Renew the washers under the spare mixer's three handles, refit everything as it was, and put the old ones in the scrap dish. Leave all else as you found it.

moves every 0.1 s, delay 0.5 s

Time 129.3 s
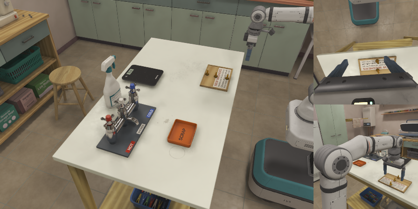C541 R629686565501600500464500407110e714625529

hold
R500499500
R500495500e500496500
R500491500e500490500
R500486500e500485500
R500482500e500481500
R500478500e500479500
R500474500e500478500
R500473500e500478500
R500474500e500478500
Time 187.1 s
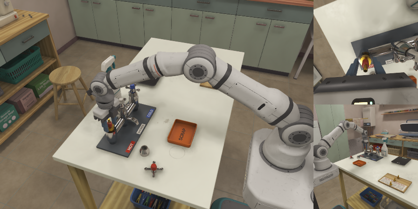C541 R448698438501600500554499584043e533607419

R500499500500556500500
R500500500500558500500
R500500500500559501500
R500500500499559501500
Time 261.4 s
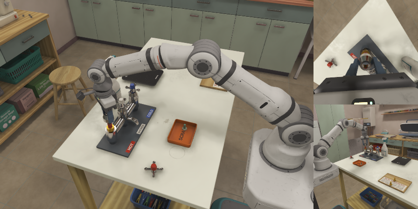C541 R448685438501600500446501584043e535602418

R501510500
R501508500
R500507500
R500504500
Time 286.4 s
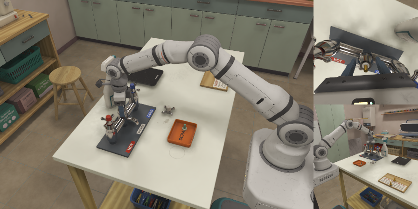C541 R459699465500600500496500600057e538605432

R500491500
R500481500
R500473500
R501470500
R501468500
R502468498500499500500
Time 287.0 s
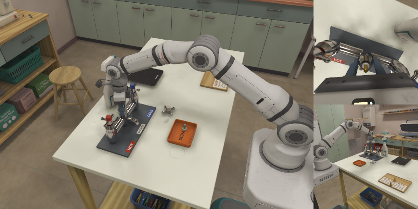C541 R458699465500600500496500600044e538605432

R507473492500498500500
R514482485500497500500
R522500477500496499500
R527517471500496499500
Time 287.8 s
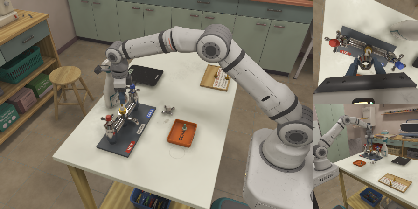C541 R462679461500600500493500600044e544595429

R528538470499497500500
R528538470499497500500
R525539473500497500500
R521538477
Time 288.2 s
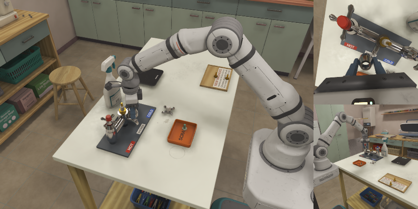C541 R474691448500600500487500599044e550587423

R514533485500498500500
R507526493
R502518498
R501511499
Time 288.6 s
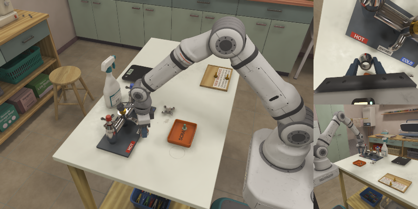C541 R485708436500600500483500599044e550585419

R500505500
hold
hold
R500500500
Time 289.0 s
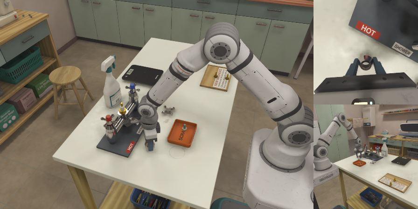C541 R490721431500600500481500598044e546588417

hold
hold
R500500500500500500517
hold
hold
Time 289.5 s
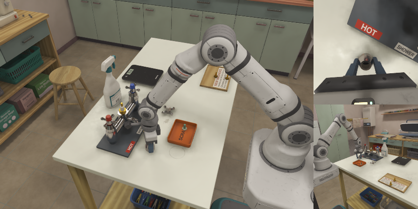C541 R490723430500600500481500598044e545590417

hold
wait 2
R501495500
R500487500
R498475502500501500500
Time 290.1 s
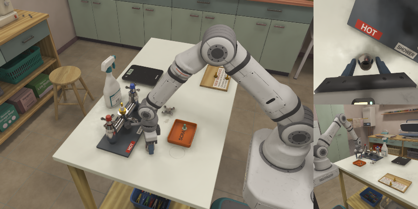C541 R490723430500600500481500598061e545590417

R495465505500502500500
R490458512500503500485
R483458519500504500500
R477462525500504499500
R473466529500505499500
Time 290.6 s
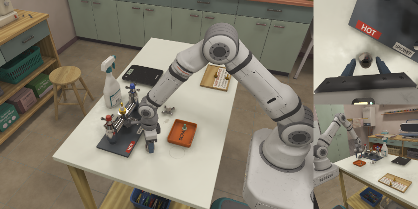C541 R490720431500600500481500598061e546589417

R470470532500505500500
R469473533500504500500
R469476534500504500500
R468476534500504500500
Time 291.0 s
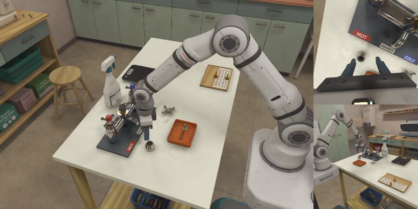C541 R485703436500600500485500599055e552583417

R470478533500504501500
R473481529501503501500
R480489522501502500500
R487498513500502500500
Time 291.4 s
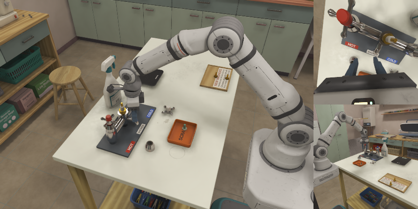C541 R473691450501600499491501600046e550586422

R494504507
R498503503
hold
hold
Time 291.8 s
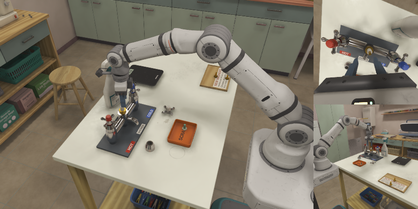C541 R461682463500600500497500600046e544595429

hold
hold
R500507500
R500515500
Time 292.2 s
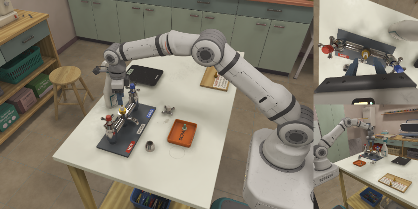C541 R458683465500600499498501600046e541600431

R500523499
R500525499
R501525500
R501523500
R500517500
R500511500
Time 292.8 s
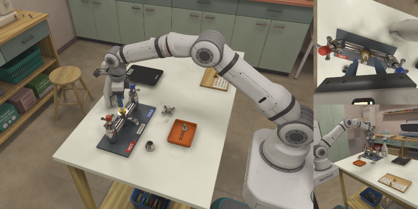C541 R458687465500600500498500600046e541601431

R500506500
hold
hold
R500499500500501500475
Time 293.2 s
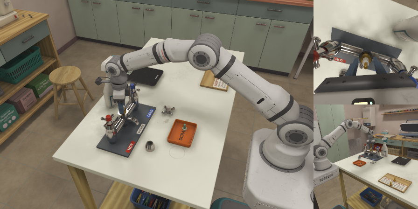C541 R459697465500600500498500600046e538604432

hold
hold
hold
hold
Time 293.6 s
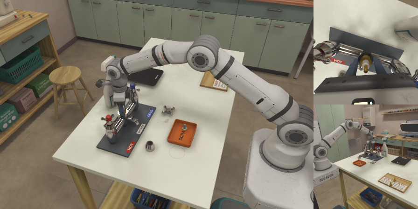C541 R458699465500600500498500600046e538605432

hold
hold
hold
R500499500501487500500
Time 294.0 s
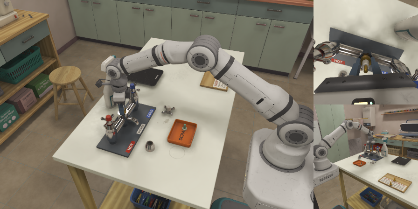C541 R458699465500600500499500600030e538605432

R500499500501473500500
R500499500501459500500
R500499500501450500500
R500499500501446500500
R500499500501445500500
R500499500501445500500
R500499501501446500500
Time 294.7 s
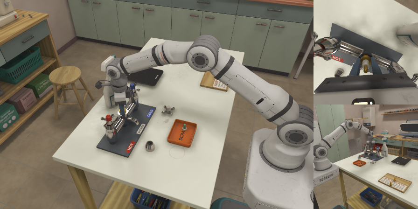C541 R458699465500600499482501598030e538605432

R500499501501446501500
R500499501501445501500
R500499501501445501500
R500499501501445501500
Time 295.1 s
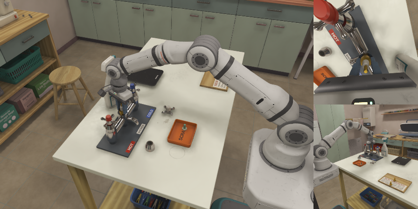C541 R458699465500600499420501560030e538606433

R499499501501445501500
R499499501501446501500
R499499501501446501500
R499499500501445501500
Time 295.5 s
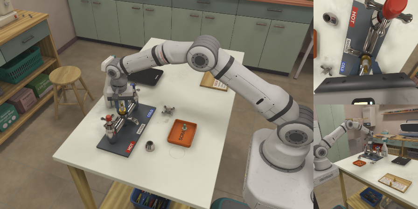C541 R459699465501600499401501487030e538606433

R499499500501445501500
R499499500501445501500
R499499500500446501500
R499499500500446501500
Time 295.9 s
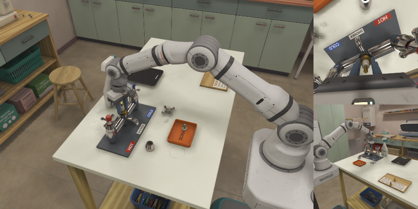C541 R459699465501600499439500421030e538606433

R499499500500445501500
R499499499500445501500
R499499499500445501500
R499499499500445501500
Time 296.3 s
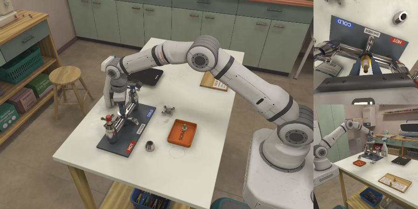C541 R459699465501600500512500401030e538606432

R499499499500445501500
R499499499500446501500
R500499499500446500500
R500499499500447500500
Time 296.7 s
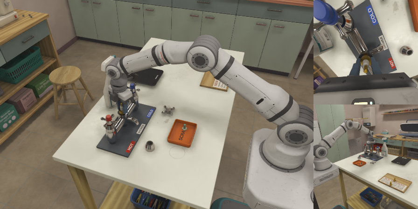C541 R459699465501600500578499438030e538605432

R500499499500454500500
R500499499500465500500
R500499499500480500500
R500499499500492500500
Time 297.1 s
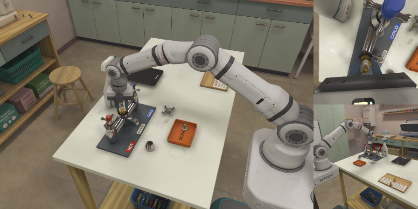C541 R459699465501600500599499511030e538605432

hold
hold
R500499499500501500513
hold
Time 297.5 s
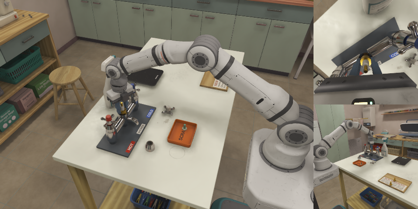C541 R458699465500600500573500569030e538605432

hold
hold
R501500501500500500500
hold
R501500500500502500500
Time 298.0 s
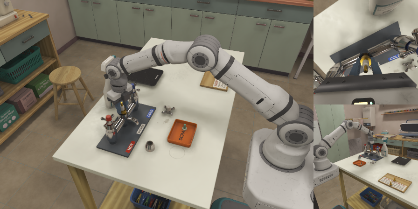C541 R458699465500600500567500574030e538605432

R500500499500514500500
R500500500500528500500
R500500500500542500500
R500500500500552501500
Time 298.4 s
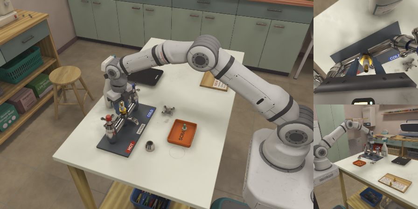C541 R458699465500600500568500574043e538605432

R500499500500557501500
R501499500499558500500
R501500500499559500500
R500500500499559500500
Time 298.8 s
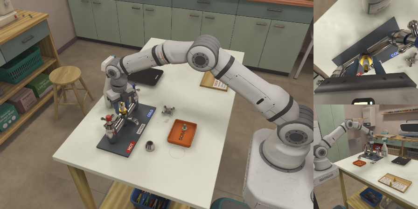C541 R458699465500600500581500559043e538605432

R500500500500558500500
R500500500500558500500
R500500500500558500500
R500499500499559500500
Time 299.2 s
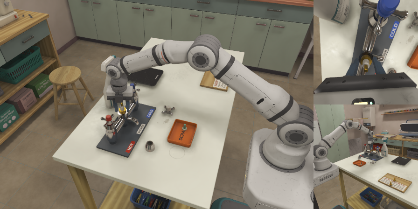C541 R458699465500600500599500486043e538605432

R501499500499559500500
R501500500500559500500
R500500500500558500500
R500500499500558501500
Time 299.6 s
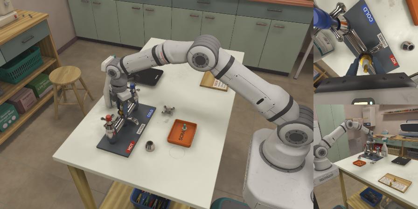C541 R458699465500600500556500417043e538605432

R500499500500558501500
R500499500500559500500
R500500500499559500500
R500501500499558500500
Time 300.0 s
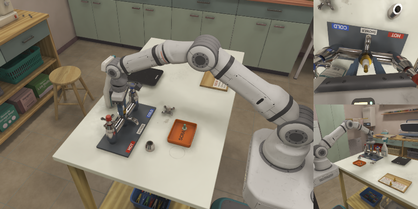C541 R459699465501600500476500403043e538605432

R501499500500558501500
R501499500500559501500
R500499500500559500500
R500500500499558500500
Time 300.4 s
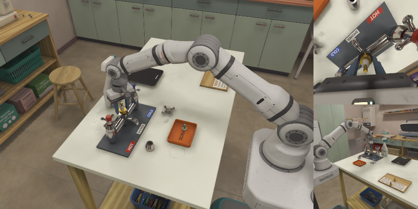C541 R458698465500600500412500453043e538605432

R500500500499558500500
R500499500500557501500
R500500500500549500500
R500500500500537500500
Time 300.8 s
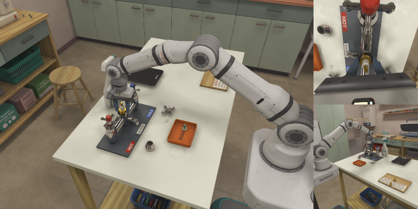C541 R458699465500600500406500534043e538605432

R500500500500521500500
hold
hold
R500500500500500500478
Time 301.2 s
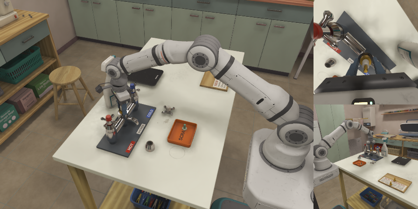C541 R459699465500600500461500592043e538605432

hold
hold
hold
hold
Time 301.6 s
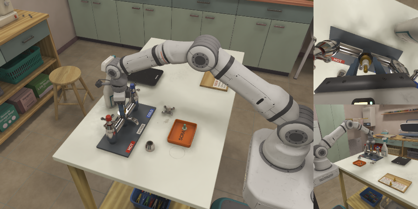C541 R458699465500600500496500600043e538605432

hold
R501499500500498500500
R501499500500487500500
R501499500500473500500
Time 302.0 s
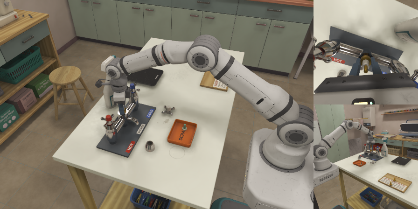C541 R458699465500600500496500600030e538605432

R501499500500458500500
R500499500500447500500
R500499500501442500500
R500499500501442500500
R500499501501442500500
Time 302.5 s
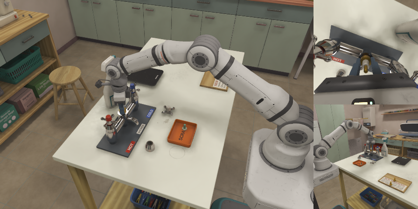C541 R458699465500600500489500599030e538605432

R500499501501441500500
R500499501501441500500
R500499501501441500500
R500499501501442500500
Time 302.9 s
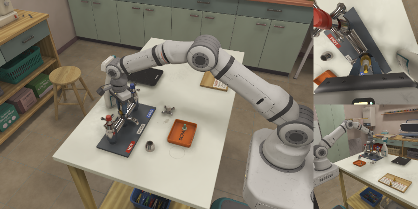C541 R458699465500600500428500569030e538605432

R499499501501442500500
R499499501501441501500
R499499501501441501500
R499499500501441501500
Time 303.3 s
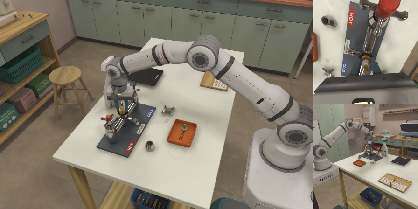C541 R459699465500600499400500493030e538605432

R499499500501442501500
R499499500501442501500
R499499500501441501500
R499499500501441501500
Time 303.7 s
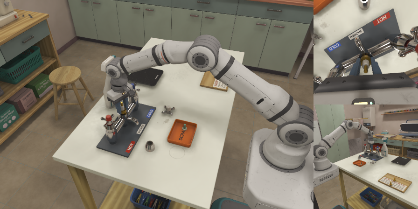C541 R459699465501600499438500421030e538605433

R499499500501441501500
R499499499501442501500
R499499499500442501500
R499499499500441501500
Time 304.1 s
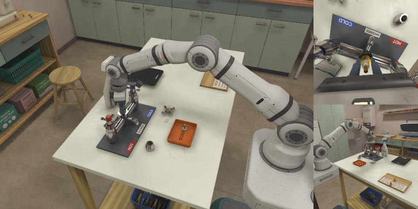C541 R459699465501600499516499401030e538605432

R499499499500441501500
R500499499500441501500
R500499499500443501500
R500499499500451501500
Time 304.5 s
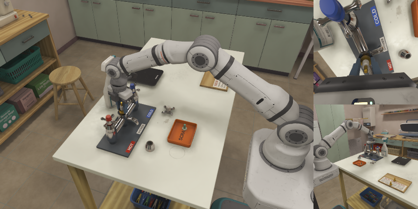C541 R459698465501600500584499446030e538605432

R500499499500463501500
R500499499500479501500
R500499499500492501500
hold
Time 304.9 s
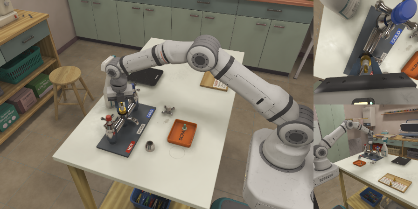C541 R459698465501600500596499527030e538605432

hold
R500499500500500500500
hold
hold
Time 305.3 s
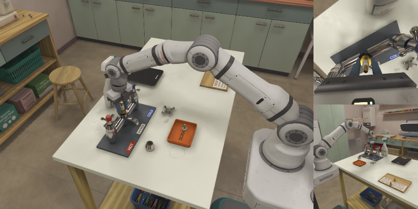C541 R458698465501600500569499573030e538605432

hold
R500499500500500500513
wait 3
R501500500500505500500
R501500499500518501500
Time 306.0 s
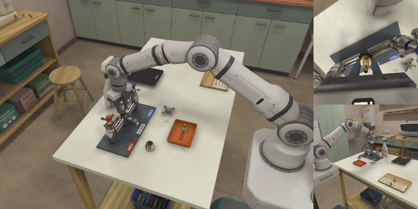C541 R458698465501600500567499574030e538605432

R500500499500532501500
R500500500500546500500
R500500500499554500500
R500500500499558500500
